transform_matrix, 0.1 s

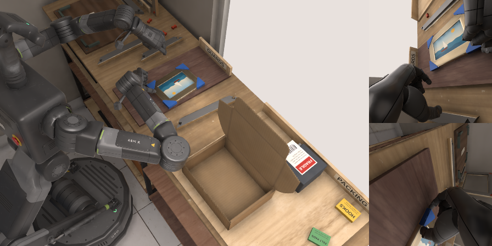R 442 -162 34, 60 -29 -75, 23 96 -18, 27, tips 14 17 124, 15 75 126, 7 44 67, -10 42 59, -21 41 53. L 580 -84 90, 37 17 -91, -27 96 7, 34, tips 15 -13 124, 15 -81 125, 6 -43 75, -10 -40 66, -22 -39 59. Base. Camera -170 -875 1158, 42 36 -83, 65 -76 0
right matrix: -0.764 0.231 0.602 0.442 0.064 0.956 -0.286 -0.162 -0.642 -0.180 -0.746 0.034; gripper: 0.027; thumb: 0.014 0.017 0.124; index: 0.015 0.075 0.126; middle: 0.007 0.044 0.067; ring: -0.010 0.042 0.059; little: -0.021 0.041 0.053
left matrix: -0.889 -0.273 0.368 0.580 -0.223 0.960 0.171 -0.084 -0.400 0.070 -0.914 0.090; gripper: 0.034; thumb: 0.015 -0.013 0.124; index: 0.015 -0.081 0.125; middle: 0.006 -0.043 0.075; ring: -0.010 -0.040 0.066; little: -0.022 -0.039 0.059
base: 0.000 0.000 0.000

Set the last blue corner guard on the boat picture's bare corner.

right matrix: -0.765 0.231 0.601 0.442 0.065 0.957 -0.284 -0.162 -0.641 -0.178 -0.747 0.036; gripper: 0.030; thumb: 0.014 0.016 0.124; index: 0.015 0.077 0.125; middle: 0.006 0.044 0.067; ring: -0.010 0.042 0.060; little: -0.021 0.041 0.054
left matrix: -0.918 -0.217 0.331 0.599 -0.151 0.965 0.214 -0.128 -0.366 0.147 -0.919 0.080; middle: 0.006 -0.043 0.074; little: -0.021 -0.039 0.059
